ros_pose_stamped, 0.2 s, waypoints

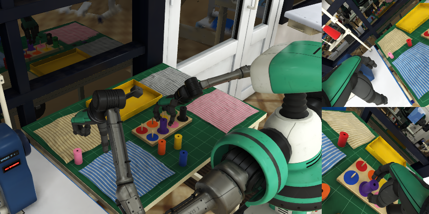R 570 -4 870, 3 1 -100, 98 19 3, 38, tips 15 20 124, 24 73 125, 7 73 125, -10 41 66, -21 39 60. L 432 415 1084, 0 0 -100, -100 1 0, 85, tips 15 4 124, 23 -94 125, 6 -98 125, -10 -40 66, -21 -39 60. Base. Camera -272 853 1764, 58 -58 -57, -68 -73 4
right_pose: {position: {x: 0.5700, y: -0.0044, z: 0.8696}, orientation: {x: 0.638, y: 0.770, z: 0.014, w: 0.007}}
right_gripper: {position: 0.0380}
right_thumb: {thumb_x: 0.0145, thumb_y: 0.0201, thumb_z: 0.1242}
right_index: {index_x: 0.0241, index_y: 0.0734, index_z: 0.1251}
right_middle: {middle_x: 0.0066, middle_y: 0.0728, middle_z: 0.1254}
right_ring: {ring_x: -0.0098, ring_y: 0.0406, ring_z: 0.0660}
right_little: {little_x: -0.0214, little_y: 0.0391, little_z: 0.0596}
left_pose: {position: {x: 0.4317, y: 0.4152, z: 1.0838}, orientation: {x: 0.703, y: -0.711, z: -0.001, w: 0.002}}
left_gripper: {position: 0.0849}
left_thumb: {thumb_x: 0.0152, thumb_y: 0.0042, thumb_z: 0.1243}
left_index: {index_x: 0.0232, index_y: -0.0937, index_z: 0.1255}
left_middle: {middle_x: 0.0061, middle_y: -0.0978, middle_z: 0.1253}
left_ring: {ring_x: -0.0099, ring_y: -0.0398, ring_z: 0.0659}
left_little: {little_x: -0.0214, little_y: -0.0388, little_z: 0.0597}
base: {forward: 0.0000, left: 0.0000, turn_left: 0.000}

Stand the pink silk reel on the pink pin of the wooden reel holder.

right_pose: {position: {x: 0.5703, y: -0.0049, z: 0.8909}, orientation: {x: 0.638, y: 0.770, z: 0.014, w: 0.007}}
right_gripper: {position: 0.0387}
right_thumb: {thumb_x: 0.0146, thumb_y: 0.0200, thumb_z: 0.1242}
right_index: {index_x: 0.0240, index_y: 0.0735, index_z: 0.1251}
right_middle: {middle_x: 0.0065, middle_y: 0.0734, middle_z: 0.1254}
right_ring: {ring_x: -0.0099, ring_y: 0.0407, ring_z: 0.0657}
right_little: {little_x: -0.0211, little_y: 0.0392, little_z: 0.0596}
left_pose: {position: {x: 0.4489, y: 0.4101, z: 1.0726}, orientation: {x: 0.698, y: -0.716, z: -0.001, w: 0.002}}
left_gripper: {position: 0.0651}
left_thumb: {thumb_x: 0.0152, thumb_y: -0.0080, thumb_z: 0.1243}
left_index: {index_x: 0.0238, index_y: -0.0860, index_z: 0.1254}
left_middle: {middle_x: 0.0061, middle_y: -0.0861, middle_z: 0.1253}
left_ring: {ring_x: -0.0099, ring_y: -0.0398, ring_z: 0.0656}
left_little: {little_x: -0.0208, little_y: -0.0387, little_z: 0.0596}
base: {forward: 0.0000, left: 0.0001, turn_left: 0.000}
